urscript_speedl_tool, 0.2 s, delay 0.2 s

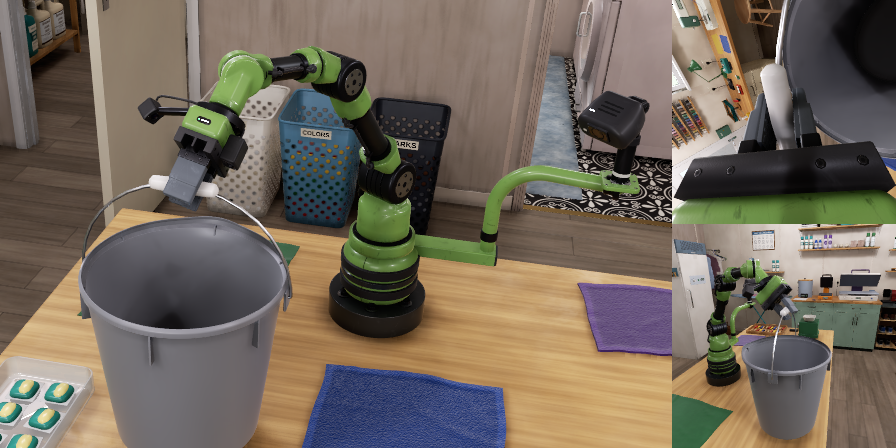R -168 536 1005, -35 68 -64, 10 71 70, 20. Camera 959, 2 49 87, 100 -5 0

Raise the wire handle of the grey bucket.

speedl(in_tool([-0.137, 0.036, -0.071, 0.00, 0.00, 0.00]), a=5)
rq_move(254)
